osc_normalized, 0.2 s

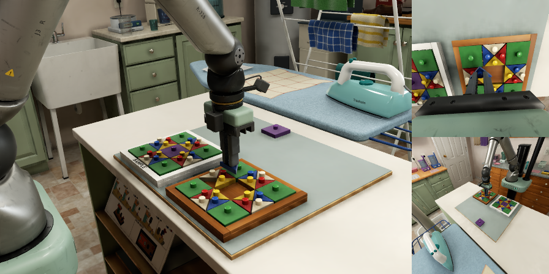R 489 -54 84, 0 0 -100, 1 -100 0, 12. Base. Camera 35 -686 473, 49 78 -40, 83 -56 -7

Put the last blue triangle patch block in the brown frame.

[-0.181, 0.083, -0.015, 0.000, 0.000, 0.000, 1.00, 0.000, 0.000, 0.000]
